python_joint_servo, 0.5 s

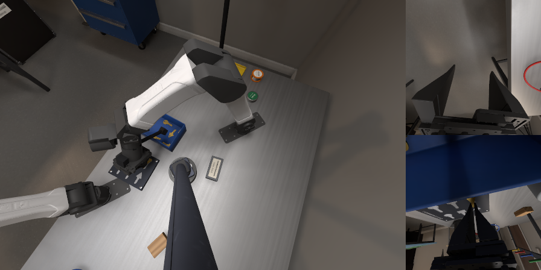R joints 80 24 98 38 67 -40, 91 116 29, -33 37 -87, -82 -57 7, 5. L joints -91 24 79 78 87 9, 70 629 107, 5 -3 -100, -98 -18 -5, 75. Camera -110 -25 619, 32 -16 -93, -45 -89 0
right.servo_j([1.401, 0.414, 1.714, 0.669, 1.172, -0.690])
right.gripper.move(0.005)
left.servo_j([-1.590, 0.417, 1.384, 1.368, 1.519, 0.158])
left.gripper.move(0.075)

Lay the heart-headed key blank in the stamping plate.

right.servo_j([1.457, 0.423, 1.696, 0.697, 1.306, -0.684])
right.gripper.move(0.020)
